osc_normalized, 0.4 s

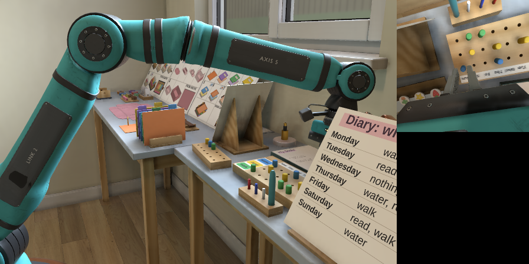R 694 -523 68, -23 5 -97, 24 97 0, 20. Camera -9 -943 404, 60 75 -28, 78 -62 -2

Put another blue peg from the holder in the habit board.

[0.003, 0.001, 0.405, 0.000, 0.000, 0.000, 0.26]
